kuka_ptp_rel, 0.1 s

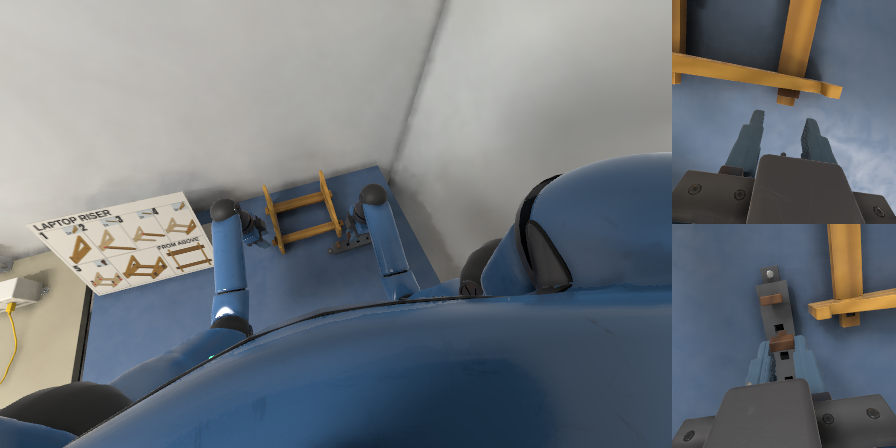R joints 3 -3 109 13 -107 -90, 414 -187 82, 0 22 -98, 100 1 0, 23. L joints -7 11 92 13 -101 -80, 499 117 74, 0 -22 -98, -100 -1 0, 42. Torso joints 724. Base. Camera 90 -20 851, 44 -14 -89, -31 -95 0

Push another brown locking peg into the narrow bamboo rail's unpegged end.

R: PTP_REL {A1 0.49, A2 2.36, A3 -2.34, A4 -0.25, A5 -0.12, A6 -0.53}
R: GRIP(0.0)
